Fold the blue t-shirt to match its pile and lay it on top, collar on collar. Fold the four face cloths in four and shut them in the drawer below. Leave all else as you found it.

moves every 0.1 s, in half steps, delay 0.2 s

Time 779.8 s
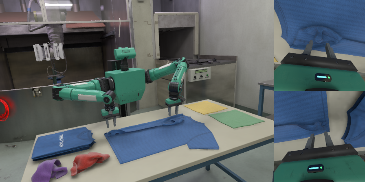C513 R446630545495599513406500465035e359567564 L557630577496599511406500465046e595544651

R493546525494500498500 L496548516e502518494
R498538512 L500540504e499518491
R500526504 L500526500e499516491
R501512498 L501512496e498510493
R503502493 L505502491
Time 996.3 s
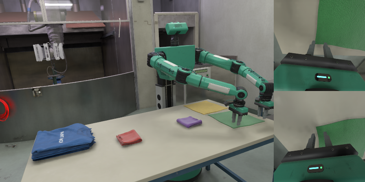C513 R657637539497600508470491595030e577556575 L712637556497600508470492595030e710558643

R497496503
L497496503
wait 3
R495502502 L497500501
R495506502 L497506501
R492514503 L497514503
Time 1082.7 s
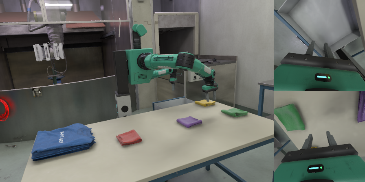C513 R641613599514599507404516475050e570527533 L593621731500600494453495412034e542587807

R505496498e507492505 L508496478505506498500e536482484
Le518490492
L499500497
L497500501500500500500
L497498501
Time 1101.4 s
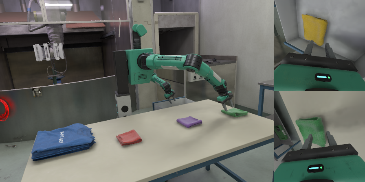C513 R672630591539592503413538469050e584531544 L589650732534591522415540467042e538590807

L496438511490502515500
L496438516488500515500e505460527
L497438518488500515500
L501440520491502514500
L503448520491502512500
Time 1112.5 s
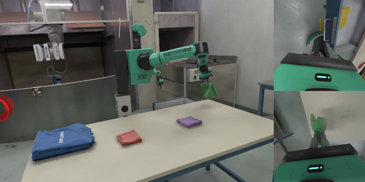C513 R657600668525597498409523465012e612514587 L570635791515591461511459410042e481546840

R472504556
R473504554
R473504554
R472506556e511502556
R472508556e510504557
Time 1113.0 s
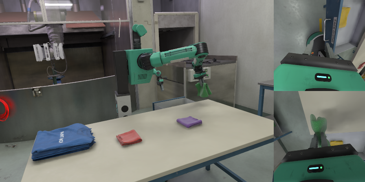C513 R650602684525597498409523465012e616515600 L570635791515591461511459410042e481546840

R474510557e508506557
R477512555
R479516554
R479518554
R480522552
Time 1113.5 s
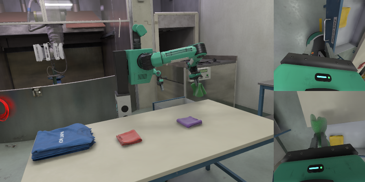C513 R644605700525597498409523465012e618517615 L570635791515591461511459410042e481546840

R481526551
R483530549
R489540541
R494548528
R495556513
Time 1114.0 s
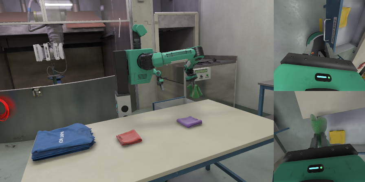C513 R640614714525597498409523465012e618524629 L570635791515591461511459410042e481546840

R499560504
R500562500
R500562500
R498562499
R499560497e495538519
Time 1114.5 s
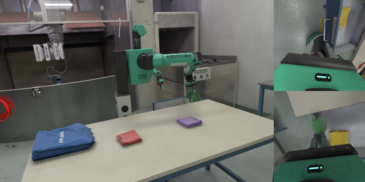C513 R640631716525597498409523465012e618535634 L570635791515591461511459410042e481546840

R501558487501500496500
R501556481505500493500
R499556474505500493500
R494554470504500491500
R483548472505500487500
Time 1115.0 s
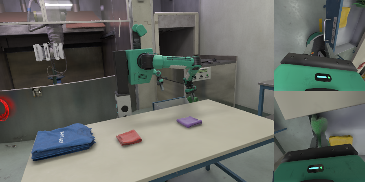C513 R640647713528596500410527465012e617544635 L570635791515591461511459410042e481546840

R471542476506500483500
R462536477507500481500
R457534477507500481500
R455534479507500481500
R456534481507500481500
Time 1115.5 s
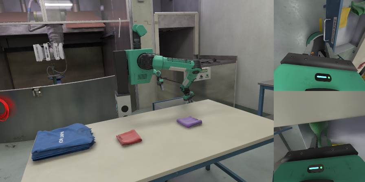C513 R633659707542591505415541467012e616551631 L570635791515591461511459410042e481546840

R456534481506500483500e489540500
R456534481506502483500e488540504
R461530485506500485500
R466526487504500489500
R476518489503500493500
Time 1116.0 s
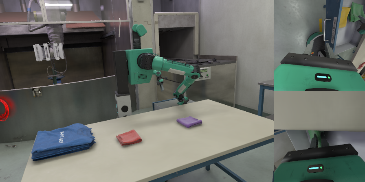C513 R621669702555583510422555470012e613562631 L570635791515591461511459410042e481546840

R484512492502500494500
hold
R496500499
R499498497501500498500
hold
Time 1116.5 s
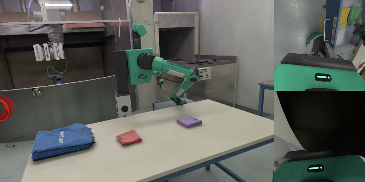C513 R618672701558581511424559471012e612566631 L570635791515591461511459410042e482546840

hold
R498498499502500501530
hold
hold
hold
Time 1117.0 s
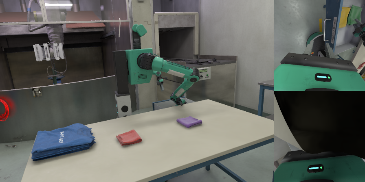C513 R618672701558581512424559471041e612566630 L570635791515591461511459410042e482546840

R499498497
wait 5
R493494495
R486490492
R476482491499500502500
R467474490498500506500
R464462488497500507500
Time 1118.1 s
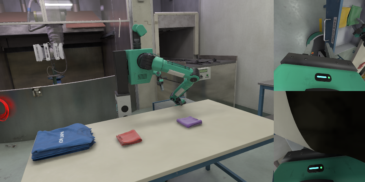C513 R616671700558581512424559471042e612565629 L570635791515591461511459410042e482546840

R463454490496500511500
R468448494494500515500e513456499
R475444499496500518500e513452499
R480440501497500518500e514448490
R488440498497504520500
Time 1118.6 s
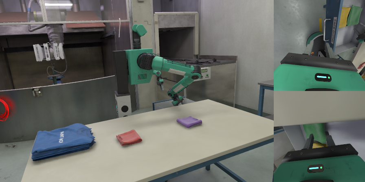C513 R607659698549586509419549469042e615556627 L570635791515591461511459410042e482546840

R493440497499508519500
R494440498501512520500
R494440498503514520500
R494438498503514520500
R495438496501514520500
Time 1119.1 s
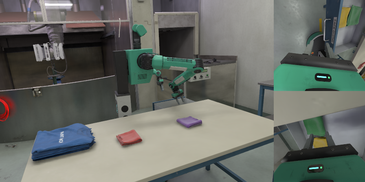C513 R604643698533594506409534474042e618544621 L570635791515591461511459410042e482546840

R495440496502514518500
R497446497503512516500e501468479
R497454497503510514500e500472483
R497466497502506511500
R497478497502504507500
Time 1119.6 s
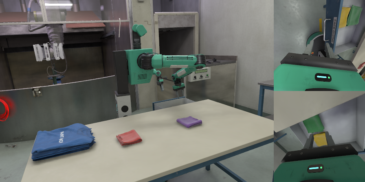C513 R603628698518598505403518487042e618535614 L570635791515591461511459410042e481546840

R499490497
hold
hold
R499498497
R500498496500502500508
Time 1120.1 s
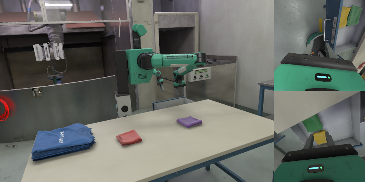C513 R603624698513599505402514489042e618533612 L570635791515591461511459410042e482546840

R502496488499506502500
R506494479499510502500
R511492466501516503500
R516490453500522504500
R519486439500528504500
R520484431500532504500
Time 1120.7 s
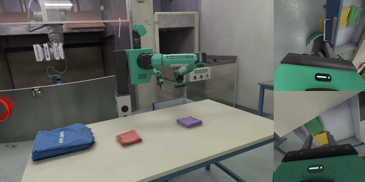C513 R605623692512599504401512499050e618533604 L570635791515591461511459410042e482546840

R518486425500534506500e484486430
R517488427500534506500
R516486429500534506500
R514486430500534506500
R512490430500534506500
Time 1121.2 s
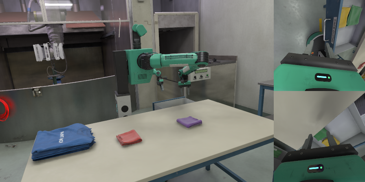C513 R610619674507600502405507529050e612530585 L570635791515591461511459410042e481546840

R511492431500534506500
R510494433498534506500
R508494434499534504500e468494443
R507496436501534503500e466494444
R507498436501534503500
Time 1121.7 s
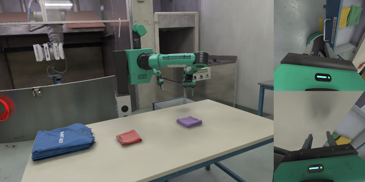C513 R614617656502600500419502558050e604529567 L570635791515591461511459410042e482546840

R505498436502536501500
R501500434503536499500
R497500435503534497500
R495498434501534496500
R493498433501534498500
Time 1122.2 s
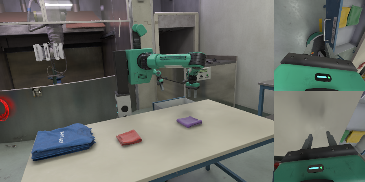C513 R615617638501600502442499581050e591530550 L570635791515591461511459410042e482546840

R491500433503534499500e443500446 L498498499
R487500433503534497500e438500449
R484498434503536497500e435502452
R484498436503536499500
R481498437501534498500
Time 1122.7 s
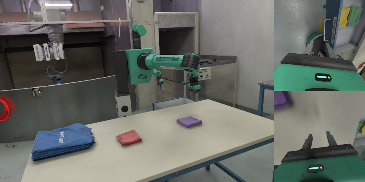C513 R613617620505600504471498596050e574531536 L570635791515591461511459410042e482546840

R480498439501534498500
R477498442503534497500
R476500444503534497500
R475500448503534497500
R473498451503534497500
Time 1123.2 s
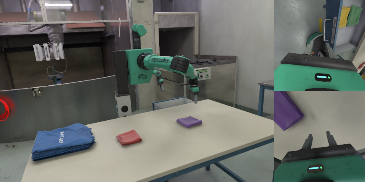C513 R608617604508600505504495600050e554532526 L570635791515591461511459410042e482546840

R473500453506534496500
R472502455507534494500
R471504457507532492500
R469508456507532492500e416506490
R468510456509534493500
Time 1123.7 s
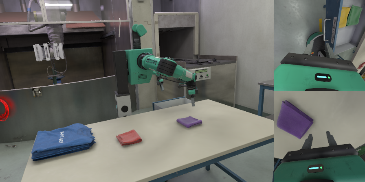C513 R601618591514599506535489593050e533533520 L570635791515591461511459410042e482546840

R467510458509534493500
R465514457507532492500
R462516458507532492500
R461516457507532492500
R460518459508534490500e412504512
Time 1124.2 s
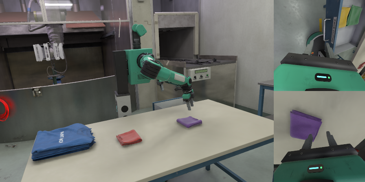C513 R592621579524597508560479577050e510533520 L570635791515591461511459410042e482546840

R457520460509534493500e413508516
R455520461509532493500e415508521
R456520464507532492500e418510525
R458520469507528494500
R465514474507524494500
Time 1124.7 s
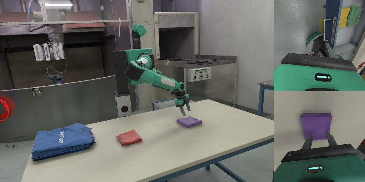C513 R581627568533594507579468553050e486535525 L570635791515591461511459410042e482546840

R473510481504518495500
R481508488503512497500
R489504494
R497500497500502500500
hold
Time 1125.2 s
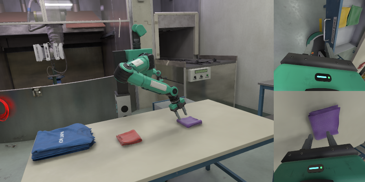C513 R574630563539592506585462537050e475537529 L570635791515591461511459410042e482546840

hold
R498504499
R499510502
R501518503
R503524503
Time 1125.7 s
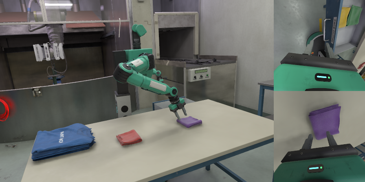C513 R574631563538592505585463537050e476538529 L570635791515591461511459410042e482546840

R504532506
R505534508
R504532506
R502528505
R500520504
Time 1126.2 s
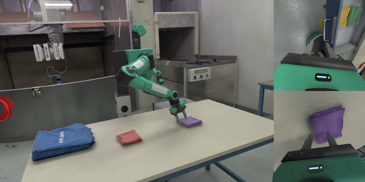C513 R575639564538592505585463537050e480544528 L570635791515591461511459410042e482546840

R499512502
hold
hold
hold
R507508505501500498497
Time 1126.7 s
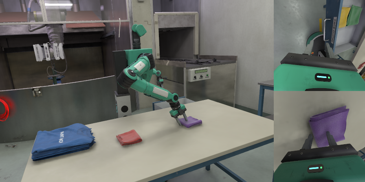C513 R576642565538592505585463537050e481546528 L570635791515591461511459410042e482546840

R516510508
R522512510503500499497e528508489
R522514510e533498487
R518512504502500494497e521494491
R516512504503500493500e507506498
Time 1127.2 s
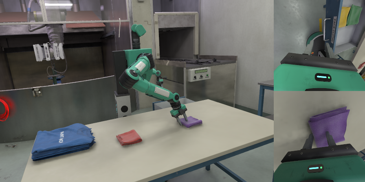C513 R577643566536593504586465537046e486545525 L569635791515591461511459410042e482546840

hold
hold
hold
R518510504505502491494
hold
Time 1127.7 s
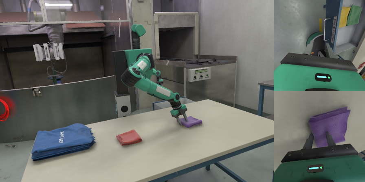C513 R577643566535594504586466538045e488543525 L569635791515591461511459410042e482546840

R512508502503500493494
hold
R506508500502502494494
hold
R504506500501500496494
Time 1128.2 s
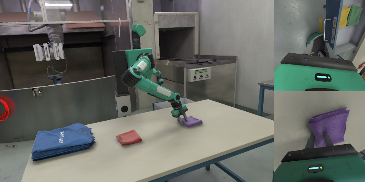C513 R578643567537593505586464537029e488545525 L570635791515591461511459410042e482546840

hold
R503504499501500498494
hold
R501496498501502498494
R503484499
